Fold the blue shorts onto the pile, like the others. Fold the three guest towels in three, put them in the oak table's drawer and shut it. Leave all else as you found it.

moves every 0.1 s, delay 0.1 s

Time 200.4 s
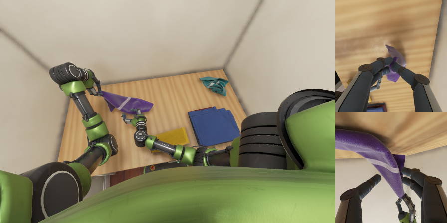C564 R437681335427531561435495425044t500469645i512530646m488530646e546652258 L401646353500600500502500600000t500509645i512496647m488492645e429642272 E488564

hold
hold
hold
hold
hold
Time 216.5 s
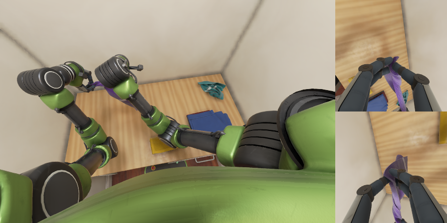C564 R454615351493594534512534407000t500495646i512504646m488505648e507634286 L410615342493594533515468594000t500509645i512496647m488493645e429643269 E488564

hold
hold
hold
hold
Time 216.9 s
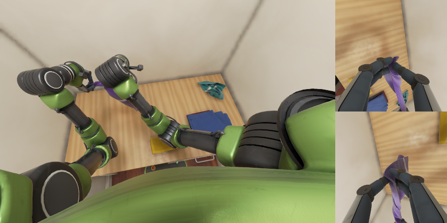C564 R454615351493594534512534407000t500495646i512504646m488505648e507634286 L410615342493594533515468594000t500509645i512496647m488493645e429643269 E488564

hold
hold
hold
hold
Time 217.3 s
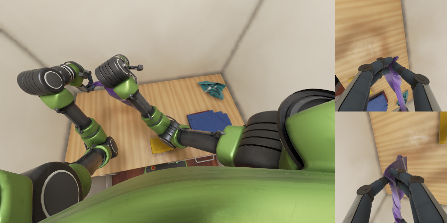C564 R454615351493594534512534407000t500495646i512504646m488505648e507634286 L410615342493594533515468594000t500509645i512496647m488493645e429643269 E488564

hold
hold
hold
R501498499 L502498499t500478487i500519489m500513493
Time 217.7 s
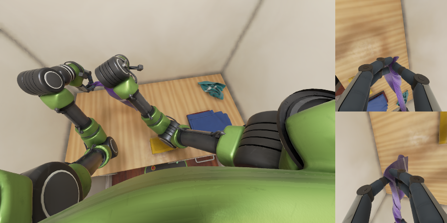C564 R454615351493594534512534407000t500495646i512504646m488505648e507634286 L410615342493594533515468594000t500509645i512496647m488493645e429643269 E488564

R501496498 Lt500497496i500499497m500498499
R500493498501500500500 L503497499t500516500i500481499m500483501
R500491498502500500500 L503497499t500521501i500478500m500479502
R499489498 L504496499t500522502i500476500m500479502
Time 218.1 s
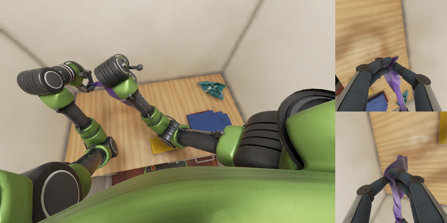C564 R454614351493594534512535407000t500495646i512504646m488505648e506634286 L410614342493594533515468594013t500516644i512487646m488485645e429643270 E488564

R499489498502499500500 L504497500t500510501i500488500m500490501
R499490498 L504497500t500502500i500496500m500497500
R500492499 Lt500499500m500501500
R500495499501500501500
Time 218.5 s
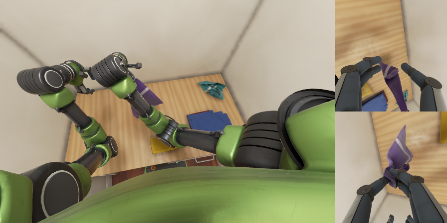C564 R453611351493593536513536408000t500495646i512504646m488505648e505633286 L411614342493594533515468594042t500530645i512471646m488471646e429643271 E488564

R501497499
hold
hold
hold
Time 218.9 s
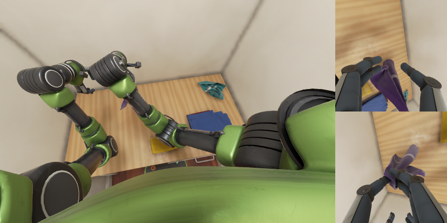C564 R453610351492593536512537408000t500495646i512504646m488505648e505633286 L411614342493594533515468594041t500530645i512472646m488472646e429643271 E488564

hold
R501498499 L499497498
R500498499501500500500 L495495496501501500500
R499497498 L488492494
